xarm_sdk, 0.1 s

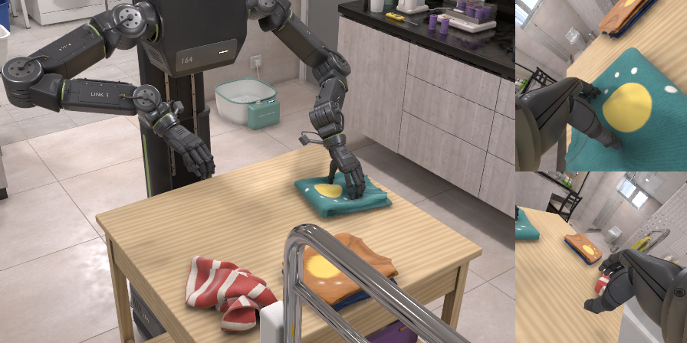R 449 -215 1002, 23 15 -96, 94 24 26, 57, tips 12 4 104, 18 74 105, 3 74 105, -11 75 102, -23 76 91. L 510 184 840, 3 0 -100, -100 1 -3, 81, tips 12 9 103, 18 -89 104, 3 -90 105, -11 -90 102, -23 -87 86. Base. Camera 1649 -850 1776, -72 48 -50, 56 83 -1
right.set_servo_cartesian([448.8, -214.7, 1001.6, 165.0, -5.1, 105.7])
right.set_gripper_position(606)
right.move_thumb(12.5, 4.3, 104.3)
right.move_index(18.0, 74.2, 105.0)
right.move_middle(3.1, 74.4, 104.9)
right.move_ring(-10.8, 75.1, 102.4)
right.move_little(-22.9, 75.7, 91.5)
left.set_servo_cartesian([510.0, 184.0, 840.5, -178.2, -0.2, -90.4])
left.set_gripper_position(850)
left.move_thumb(12.2, 9.5, 103.3)
left.move_index(18.0, -88.7, 104.4)
left.move_middle(3.1, -89.8, 104.8)
left.move_ring(-10.8, -90.3, 102.0)
left.move_little(-23.4, -86.7, 86.4)
base.move(0.0, 0.0, 0.0)

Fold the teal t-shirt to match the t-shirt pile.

right.set_servo_cartesian([449.2, -214.8, 1001.4, 165.1, -5.1, 105.7])
right.set_gripper_position(611)
right.move_thumb(12.5, 4.0, 104.2)
right.move_index(18.0, 74.4, 105.0)
right.move_middle(3.2, 74.6, 104.9)
right.move_ring(-10.7, 75.3, 102.4)
right.move_little(-22.9, 76.5, 91.5)
left.set_servo_cartesian([510.2, 186.1, 838.4, -177.8, -0.2, -88.6])
left.set_gripper_position(754)
left.move_thumb(11.0, 4.9, 104.3)
left.move_index(17.2, -89.4, 104.4)
left.move_middle(3.0, -89.8, 104.3)
left.move_ring(-10.8, -90.2, 102.1)
left.move_little(-23.8, -87.1, 86.3)
base.move(0.2, 0.0, 0.0)
